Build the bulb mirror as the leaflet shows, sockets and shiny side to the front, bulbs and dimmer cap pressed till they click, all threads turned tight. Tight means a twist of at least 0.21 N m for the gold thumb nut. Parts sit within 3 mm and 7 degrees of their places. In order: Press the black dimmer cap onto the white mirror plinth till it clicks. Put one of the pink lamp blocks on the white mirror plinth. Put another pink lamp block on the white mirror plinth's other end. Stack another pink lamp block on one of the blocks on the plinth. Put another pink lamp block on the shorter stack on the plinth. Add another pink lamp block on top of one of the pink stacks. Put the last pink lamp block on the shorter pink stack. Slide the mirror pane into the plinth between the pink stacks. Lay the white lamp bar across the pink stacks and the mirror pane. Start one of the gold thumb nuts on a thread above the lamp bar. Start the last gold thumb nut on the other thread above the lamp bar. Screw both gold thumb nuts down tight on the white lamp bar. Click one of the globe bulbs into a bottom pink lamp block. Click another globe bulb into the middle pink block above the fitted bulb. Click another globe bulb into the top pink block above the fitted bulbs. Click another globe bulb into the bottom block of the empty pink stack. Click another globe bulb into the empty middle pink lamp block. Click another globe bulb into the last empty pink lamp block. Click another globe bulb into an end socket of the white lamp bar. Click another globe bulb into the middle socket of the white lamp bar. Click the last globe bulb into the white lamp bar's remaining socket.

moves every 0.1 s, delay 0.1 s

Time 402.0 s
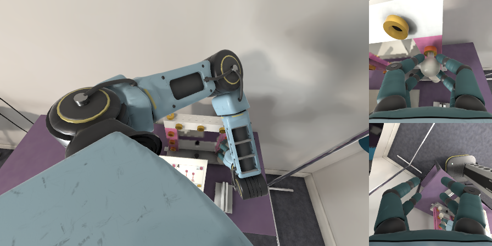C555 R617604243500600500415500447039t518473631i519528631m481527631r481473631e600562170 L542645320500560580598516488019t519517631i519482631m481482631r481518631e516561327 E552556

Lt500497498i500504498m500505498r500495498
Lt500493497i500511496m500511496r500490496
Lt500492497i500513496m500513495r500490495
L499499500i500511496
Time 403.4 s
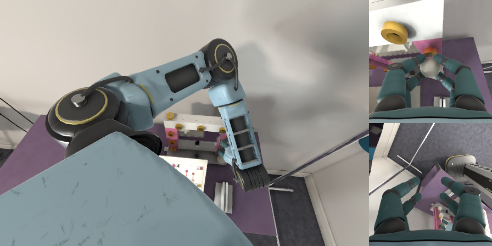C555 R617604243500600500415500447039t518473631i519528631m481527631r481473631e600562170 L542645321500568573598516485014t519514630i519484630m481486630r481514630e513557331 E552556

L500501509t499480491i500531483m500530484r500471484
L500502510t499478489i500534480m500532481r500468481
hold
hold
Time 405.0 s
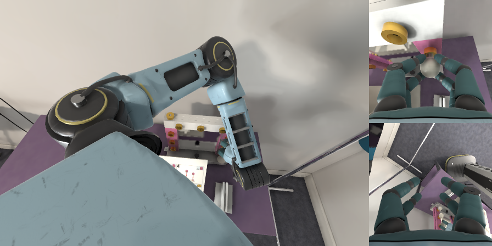C555 R617604243500600500415500447039t518473631i519528631m481527631r481473631e600562170 L542644321501570572598515484014t519514630i519484630m481486630r481514630e512557332 E552556

Lt500504500i500497500m500496500r500504500
Lt500510500i500491500m500490500r500510500
Lt499512501i500488501m500488501r500512501
Li500492501r500512501
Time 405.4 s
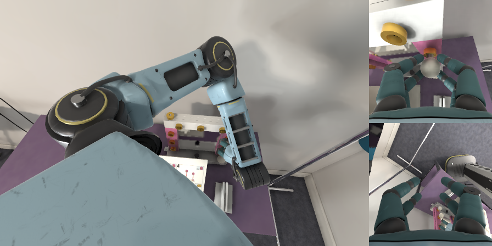C555 R617604243500600500415500447039t518473631i519528631m481527631r481473631e600562170 L542644321501569572598515484028t519522630i519478630m481479630r481521630e512557332 E552556

Lt499503501i500497501m500496501r500505501
L498500499
Lr500499500
hold
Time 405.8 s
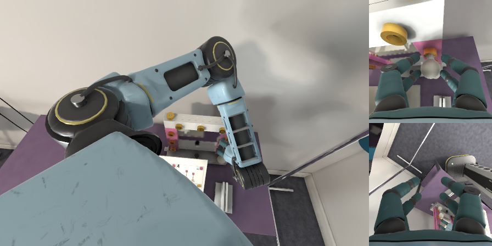C555 R617604243500600500415500447039t518473631i519528631m481527631r481473631e600562170 L542644321501569572598515484039t518527631i519472631m481472631r481528631e512557332 E552556

Lt500495500i500505500m500505500r500495500
L498500499r500495500
L498501497t500495500i500505500m500505500r500495500
Lt500495500i500505500m500505500r500495500
Lt500495500i500505500m500505500r500495500
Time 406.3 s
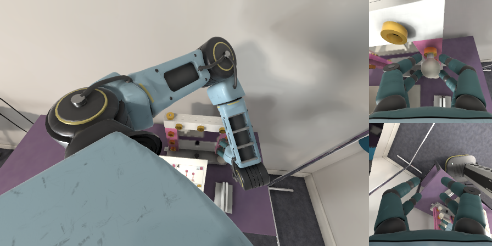C555 R617604243500600500415499447039t518473631i519528631m481527631r481473631e600562170 L542645320501569572598515484029t518522631i519477631m481477631r481524631e512557332 E552556

Lt500495500i500505500m500505500r500495500
Lt500495500i500505500m500505500r500495500
Lt500497500i500505500m500501500r500495500
Lt500498499i500503499m500503499r500497499
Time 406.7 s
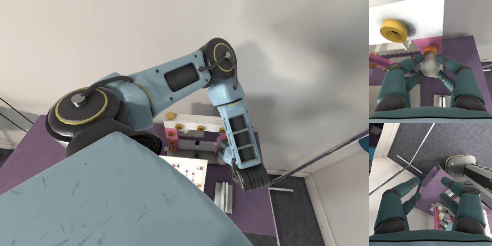C555 R617604243500600500415500447039t518473631i519528631m481527631r481473631e600562170 L542645320501569572598515484019t518517631i519482631m481481631r481519631e513558331 E552556

Lt500494498i500509497m500510497r500491497
Lt500490496i500515494m500517494r500486494
Lt500489496i500516493m500518493r500484493
L499499500
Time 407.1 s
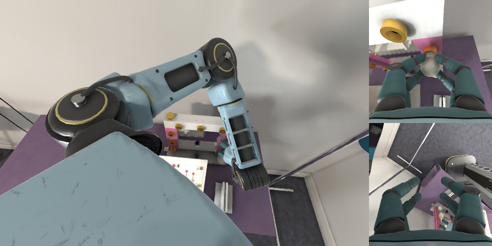C555 R617604243500600500415500447039t518473631i519528631m481527631r481473631e600562170 L542645320501569572598515484016t518516631i519484631m481482631r481517631e513558331 E552556

hold
hold
L499498502497500501500t500485493i500523488m500526487r500476488
L499497504494499501500t500478488i500533480m500535479r500466480
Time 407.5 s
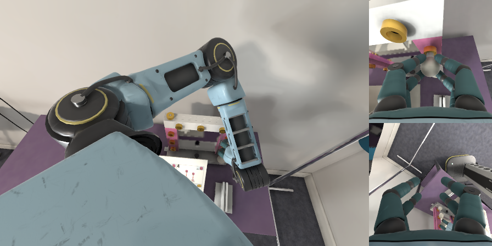C555 R617604243500600500415500447039t518473631i519528631m481527631r481473631e600562170 L542645320501569572598515484014t519515631i519485630m481483631r481517631e513557331 E552556

L499497505494499501500i500533480r500465479
L500499506496499500500r500466480
L500500507t499480490m500534479
L500501508
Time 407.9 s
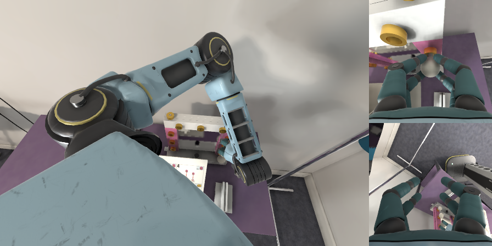C555 R617604243500600500415500447039t518473631i519528631m481527631r481473631e600562170 L542644321499574568597516484011t520513629i519486630m481484630r481516630e510556334 E552556

L500501509
L500502511
hold
hold
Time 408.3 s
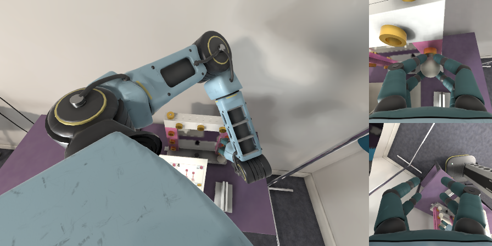C555 R618604244500600500415500447039t518473631i519528631m481527631r481473631e600562172 L542644322499574567598516484010t520512629i519486630m481485630r481516630e510556336 E552556

hold
L499500504
L498499499
L498499498
